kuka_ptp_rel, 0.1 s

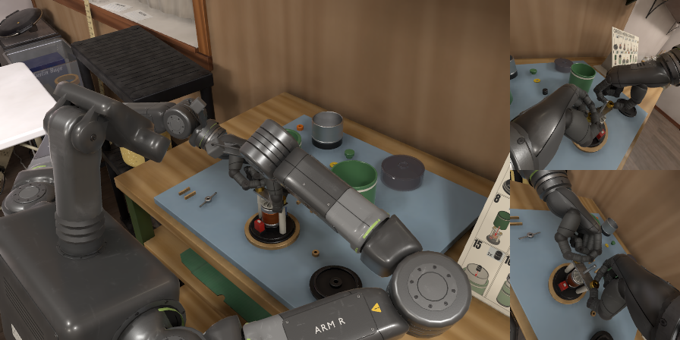R joints 112 33 -69 122 -102 90 -120, 439 -34 110, 0 0 -100, 88 48 0, 5, tips 17 33 106, 18 60 108, 7 45 63, -10 43 56, -22 42 51. L joints 101 56 -76 122 103 -38 59, 434 21 114, -34 -75 -57, -91 42 -1, 0, tips 20 -41 104, 20 -53 105, 7 -44 69, -10 -41 61, -21 -40 55. Torso joints 149. Base. Camera -84 -587 745, 52 62 -59, 74 -67 -6

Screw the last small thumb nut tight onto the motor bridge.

R: PTP_REL {A1 -0.05, A2 -0.01, A3 -0.04, A4 0.02, A5 -0.08, A6 -0.03, A7 0.01}
R: GRIP(0.0)
L: GRIP(0.3)
L: SET_middle({middle_x 0.0, middle_y 0.0, middle_z 1.3})
